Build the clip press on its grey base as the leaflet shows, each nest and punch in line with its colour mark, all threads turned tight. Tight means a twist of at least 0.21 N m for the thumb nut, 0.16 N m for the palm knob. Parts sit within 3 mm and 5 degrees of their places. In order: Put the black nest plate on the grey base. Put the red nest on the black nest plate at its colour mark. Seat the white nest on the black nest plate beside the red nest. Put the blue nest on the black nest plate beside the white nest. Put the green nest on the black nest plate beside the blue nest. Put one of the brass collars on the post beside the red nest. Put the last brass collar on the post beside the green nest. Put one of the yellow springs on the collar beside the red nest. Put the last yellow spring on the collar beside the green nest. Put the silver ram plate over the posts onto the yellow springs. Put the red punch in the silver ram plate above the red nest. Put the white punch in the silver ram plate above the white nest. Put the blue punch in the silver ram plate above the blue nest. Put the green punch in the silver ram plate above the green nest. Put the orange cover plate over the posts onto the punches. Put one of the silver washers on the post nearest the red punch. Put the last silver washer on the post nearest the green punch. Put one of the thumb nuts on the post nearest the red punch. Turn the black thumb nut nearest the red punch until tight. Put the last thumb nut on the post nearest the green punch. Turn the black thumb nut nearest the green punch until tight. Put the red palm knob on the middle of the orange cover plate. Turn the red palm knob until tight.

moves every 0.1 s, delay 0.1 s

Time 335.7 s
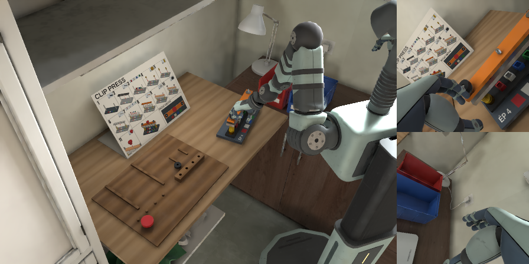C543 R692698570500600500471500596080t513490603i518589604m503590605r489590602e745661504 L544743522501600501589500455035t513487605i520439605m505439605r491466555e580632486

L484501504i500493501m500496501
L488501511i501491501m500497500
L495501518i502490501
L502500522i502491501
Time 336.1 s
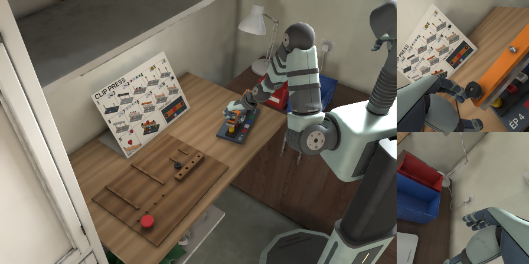C543 R692698571500600500471500596080t513490603i518589604m503590605r489590602e745661505 L538744525501600500590499456040t513487605i518433605m505435605r491466555e575633487

L510500522
L514499516i502501500
L517499509i500504500
L518500502i500505499m501505499
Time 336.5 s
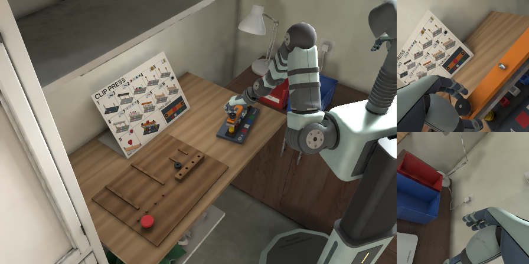C543 R692698571500600500471500596080t513490603i518589604m503590605r489590602e745661504 L542744532501600500590500456045t513487604i521430606m505429606r491466555e579635490

L515500494m501507499
L511500486m500509499
L504500480m499509499
L497500476m498508499
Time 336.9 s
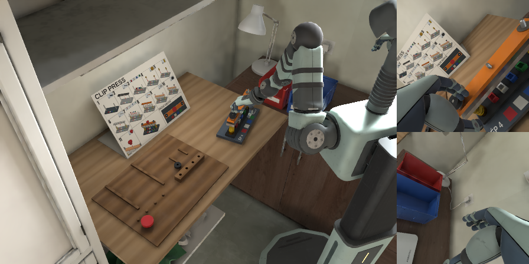C543 R693698571500600500471500596080t513490603i518589604m503590605r489590602e745661504 L547744530501600501589500455041t513487604i520434605m508433605r491466555e582634489

L489501475m497505499
L484502479m498500500
L482502488m499497501
L481501495i499495501m500495501
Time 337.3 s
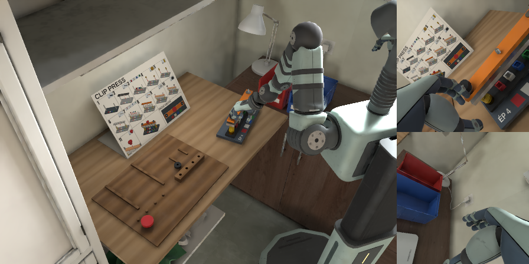C543 R692698570500600500471500596080t513490603i518589604m503590605r489590602e745661504 L543743522501600501590500455035t513487605i520440604m505439604r491466555e578632486

L484501504i499492501
L488501512i500491501
L495501518i501491501
L501500521i502492501m500499500
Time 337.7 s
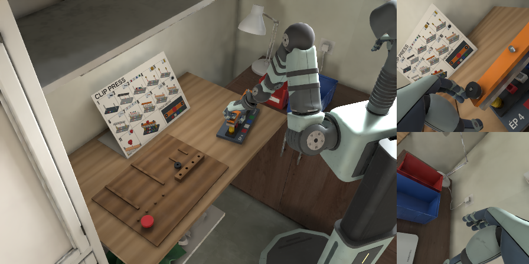C543 R692698571500600500471500596080t513490603i518589604m503590605r489590602e745661505 L538744524501600500590499456039t513487605i518436605m505435605r491466555e575633486

L504500515
Li502501500
Li500504500
hold
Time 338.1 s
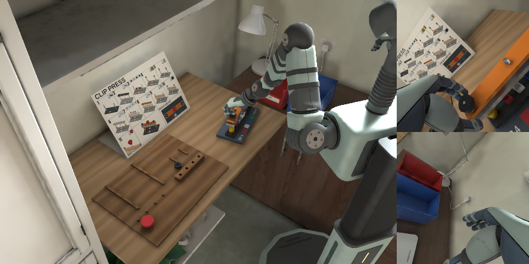C543 R692698571500600500471500596080t513490603i518589604m503590605r489590602e745661504 L539744529501600500590499456043t513487604i520431606m505433605r491466555e575634489

L500499500i500504500m501502500
L506499505m501503500
L512498510i500503499
L517499509i499503499
